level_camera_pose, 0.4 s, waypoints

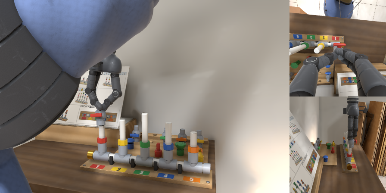R -146 131 750, -11 99 -1, -95 -11 29, 0, tips 0 -9 174, 15 -1 173, -15 20 179. Camera 1168, 0 14 99, 100 1 0
R464533437489599499405489529000t500500500i500500500m500500500

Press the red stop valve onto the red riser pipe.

R464538437489599499405489529000t500534477i500481488m500463482
